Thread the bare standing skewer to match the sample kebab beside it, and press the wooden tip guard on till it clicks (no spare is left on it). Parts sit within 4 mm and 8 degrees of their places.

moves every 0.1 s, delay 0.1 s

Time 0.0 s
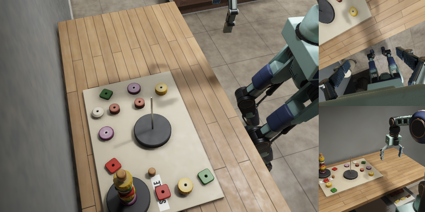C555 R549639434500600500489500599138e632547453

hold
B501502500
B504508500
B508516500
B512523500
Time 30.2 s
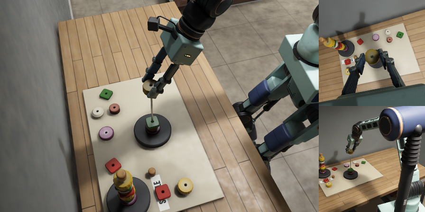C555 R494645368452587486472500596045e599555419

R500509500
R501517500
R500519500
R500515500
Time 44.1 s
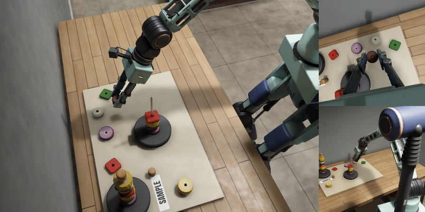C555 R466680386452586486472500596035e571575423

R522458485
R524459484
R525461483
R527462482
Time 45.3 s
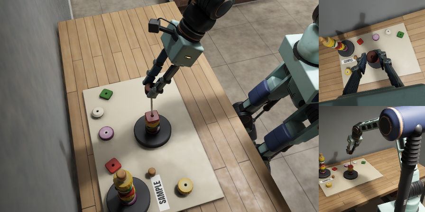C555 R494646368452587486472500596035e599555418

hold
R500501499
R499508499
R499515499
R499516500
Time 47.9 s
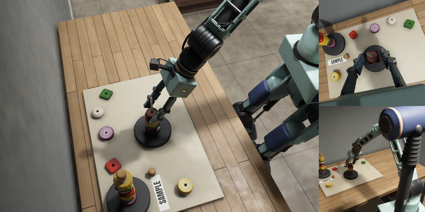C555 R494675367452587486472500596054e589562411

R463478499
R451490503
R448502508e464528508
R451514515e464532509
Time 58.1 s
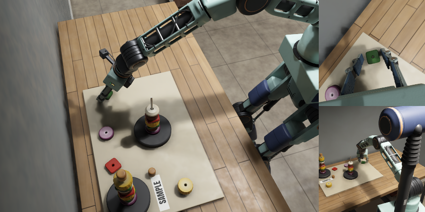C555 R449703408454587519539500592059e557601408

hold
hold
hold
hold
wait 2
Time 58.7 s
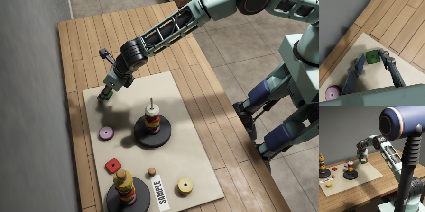C555 R449703408454587519539500592044e557601408

hold
hold
hold
R502491499
R505480496500499500500
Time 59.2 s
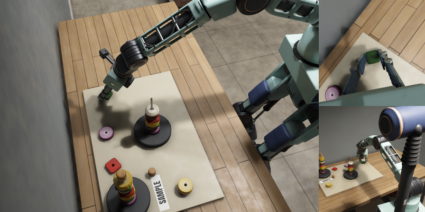C555 R449702408454587519539500592040e557600408

R510468491500496500500
R516462486500492500500
R520459482500490500500
R523460480500489499500
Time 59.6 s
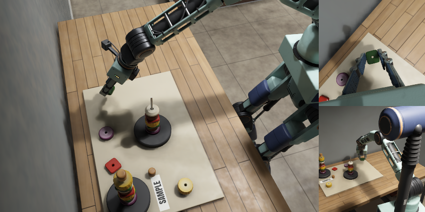C555 R455686402452586515529500596040e565585409

R524461477500487499500
R525463477500487499500
R527464476500486499500
R527466476500486499500
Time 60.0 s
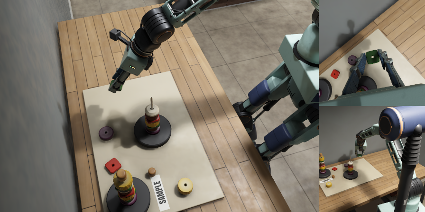C555 R465671393450586506512500599040e574574412

R528467475500486500500
R529467473500486499500
R530469473499487499500
R531472473499487499500
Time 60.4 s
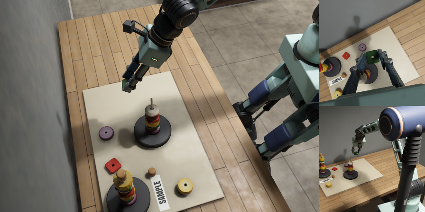C555 R480655380450586494488500599040e589561417

R532476473500488499500
R530480474500491499500
R523487479500494499500
R516493486500495500500
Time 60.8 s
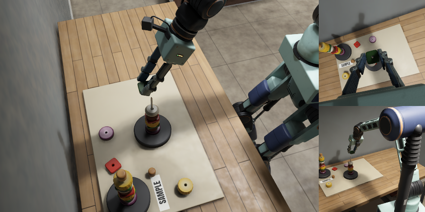C555 R491646370451586487475500597040e597556418

R508498493
hold
hold
hold
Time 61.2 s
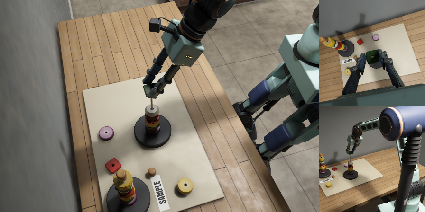C555 R494645368452586486472500596040e600554418

R500508500
R500515500
R499517499
R500515500
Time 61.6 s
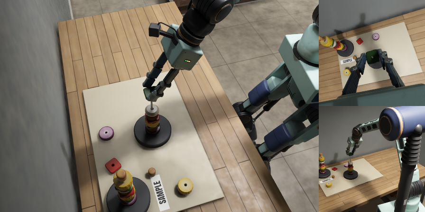C555 R494651367452587486472500596040e598555417

R500513500
R500514501
R500520500
R501526500
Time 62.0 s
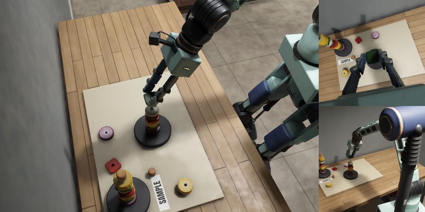C555 R494656368452586486472500596040e596556417

R500524500
R500519500
R500511500e494504501
R500506500500500500517
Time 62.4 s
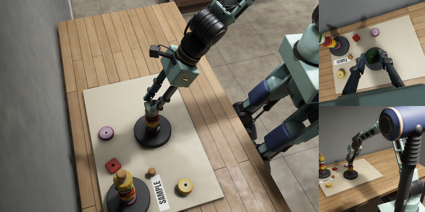C555 R494666368452587486472500596040e593559414

R500503500
hold
hold
hold
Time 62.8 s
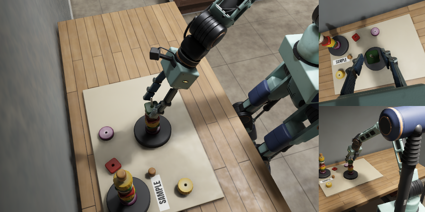C555 R494667367452586486472500596057e592559415

hold
R508494499500500500509
R517490497
R527491489
R532495479
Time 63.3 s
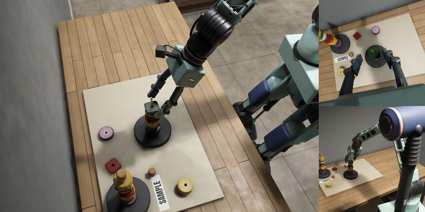C555 R499664367452586486472500596066e595557415

R533502470
R531510465
R526516462
R522519461
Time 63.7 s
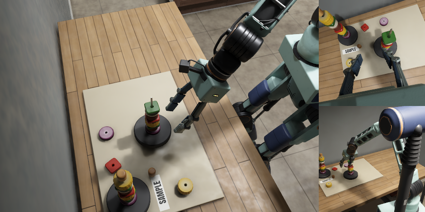C555 R513666353452586486472500596066e602555409

R520521460
R518523461
R515526461
R513528462
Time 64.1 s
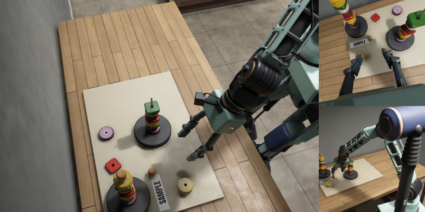C555 R521676336452587486472500596066e602559396

R508528466
R505528471
R501523480
R498517489
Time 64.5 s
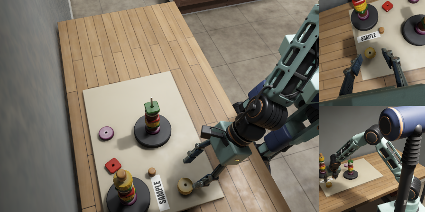C555 R525689321452587486472500596066e600568382

R498509496
hold
hold
hold
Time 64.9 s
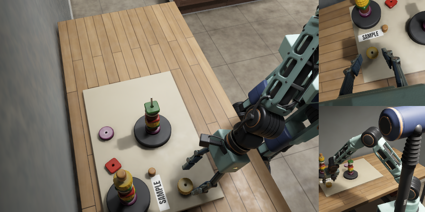C555 R524692320452587486472500596066e599571378

R497507499
R494514498
R492520497
R491521498
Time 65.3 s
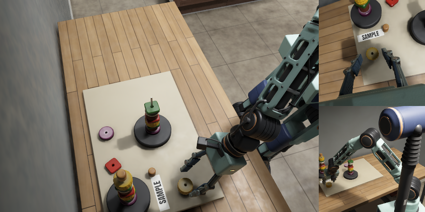C555 R522697319452587486472500596066e597575375

R492518498
R495512498
R498505499
hold
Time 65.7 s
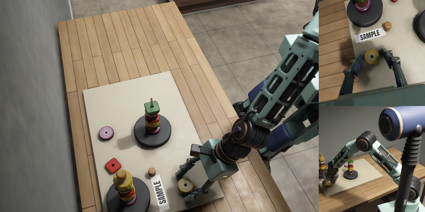C555 R520703318452587486472500596066e595579372

hold
R500500500500500500477
hold
hold
hold
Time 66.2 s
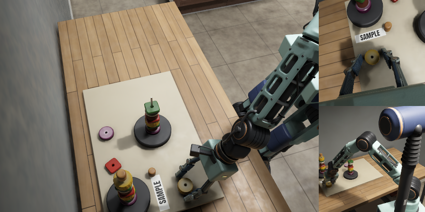C555 R519703318452587486472500596055e595579372

hold
hold
hold
hold
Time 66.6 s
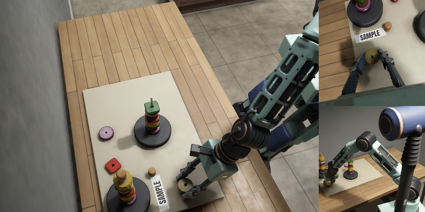C555 R520703318452587486472500596045e595579372

R499491502
R498480504
R495468510
R492462516e497478531
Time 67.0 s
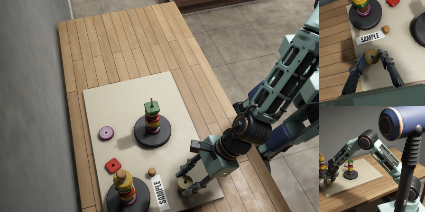C555 R518695320452587486472500596045e595574377

R489460521
R487460524
R486461525
R486463527
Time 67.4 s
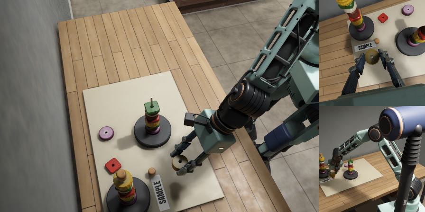C555 R514679329452587486472500596045e595567389

R485464529
R483464531
R483466532
R483468532
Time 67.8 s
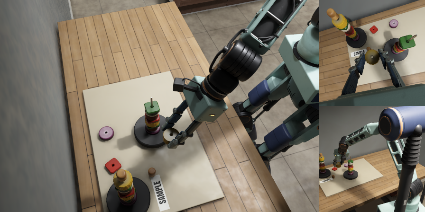C555 R507663342452587486472500596045e596560402

R482470533
R481471535
R482475535
R484480532
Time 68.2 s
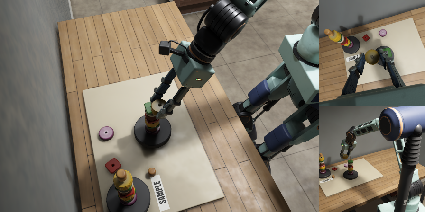C555 R499650357452586486471500596045e599556413

R487487526
R491493518
R495497509
hold
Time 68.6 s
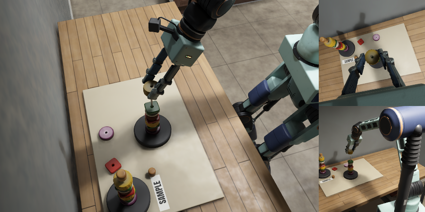C555 R494645367452587486471500596045e599555419

R500500500
hold
R500502500
R500508500
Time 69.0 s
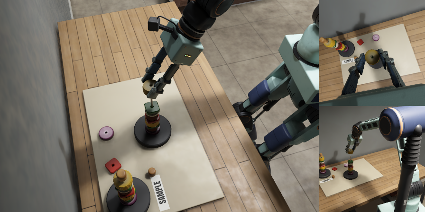C555 R494645367452586486472500596045e599555418

R500515500
R500517501
R500515500
R501513500
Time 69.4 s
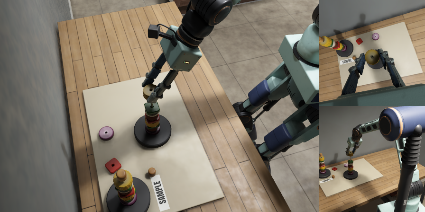C555 R494651368452587486472500596045e598556418

R501512500
R500516500
R500520500
R500520500
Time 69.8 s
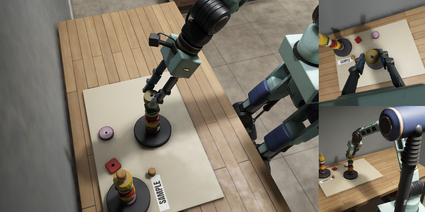C555 R494659368452587486472500596045e595557416

R500516500
R500511500
R500506500500500500518
R501502500
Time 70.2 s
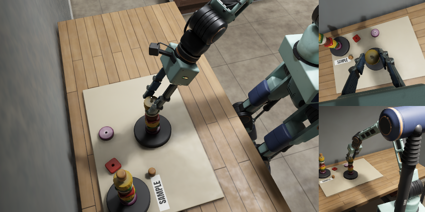C555 R494664368452587486472500596045e593558415

R501501500
hold
hold
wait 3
R508492502
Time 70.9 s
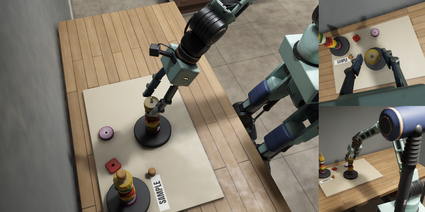C555 R494664368452586486472500596063e593558415

R518484501
R529480493
R534483481500500500479
R526499467
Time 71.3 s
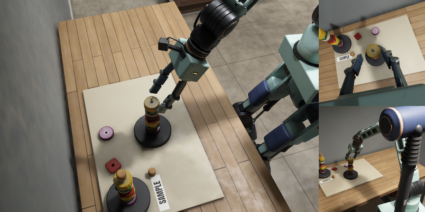C555 R501659367452586486472500596063e600554416

R515518457e491508479
R502531455
R495535458
R491538463
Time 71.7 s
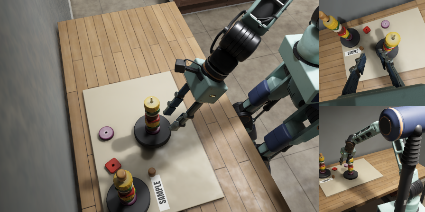C555 R508666348452587486472500596042e597559404

R487541466
R483542472
R482540478
R485532487
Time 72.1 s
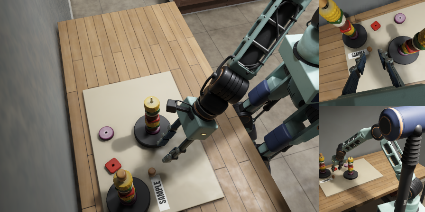C555 R504682335452587486472500596042e588569393

R488522494
R493510498
hold
hold
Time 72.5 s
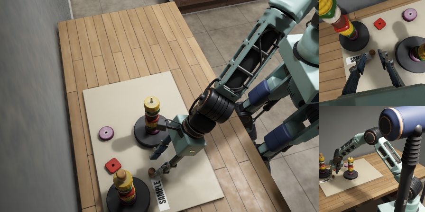C555 R499692331452587486472500596042e583577387

hold
R497507500
R494514498
R492521497
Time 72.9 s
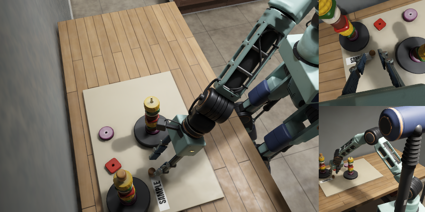C555 R498693331452587486472500596042e582578387

R491522497
R493518498
R495511498
hold
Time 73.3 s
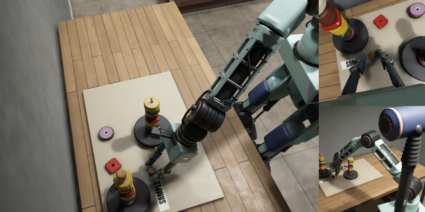C555 R494702330452587486472500596042e578585383

R499501500
hold
R500500500500500500460
R500500500500500500460
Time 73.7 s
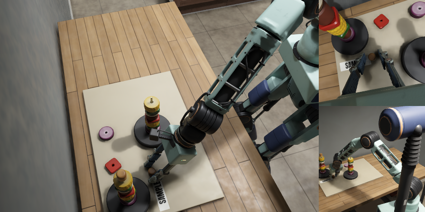C555 R494703330452587486472500596042e578585383

R500500500500500500460
hold
hold
hold
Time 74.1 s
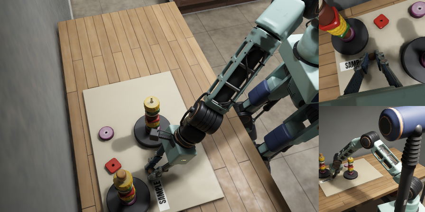C555 R494703330452587486472500596023e578585383

hold
hold
R500489502
R500476505
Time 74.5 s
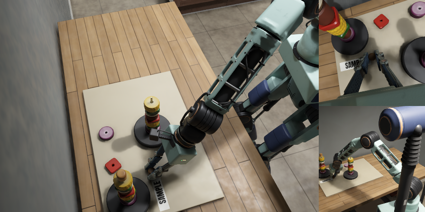C555 R494703330452587486472500596022e578584383

R501463510
R500456516
R500451521
R500452525
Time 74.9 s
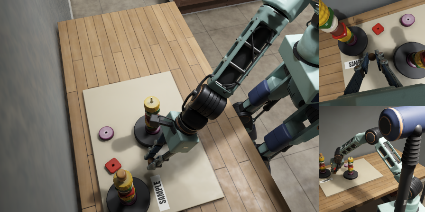C555 R494688334452586486472500596022e581576390

R499453528
R499455530e512478534
R500456532
R500459534
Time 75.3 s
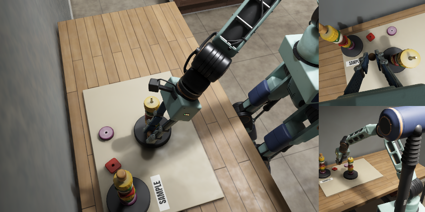C555 R494667346452586486472500596022e587565405

R500463536
R500469536
R500479531
R500490522
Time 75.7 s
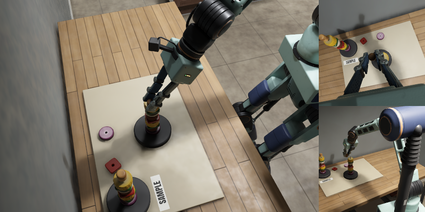C555 R494651361452586485472500596022e595557417

R499496511
hold
R500500500
hold
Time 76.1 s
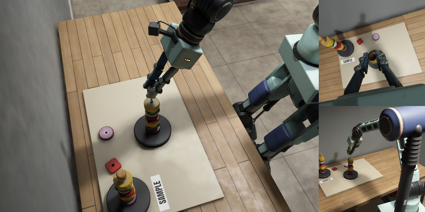C555 R494648368452586486472500596022e598555420

R500501500
R500507500
R500514500
R500516500
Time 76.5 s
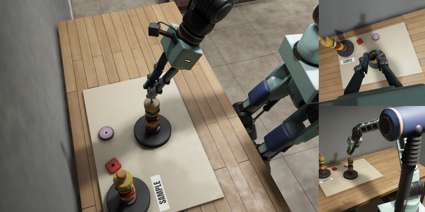C555 R494649367452586486472500596022e597556419

R500513500
R500510500
R500510500
R500509500
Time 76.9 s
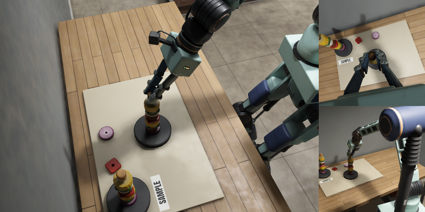C555 R494656367452586486472500596022e595557418

R501511500
R501512500
R501512500
R500512500
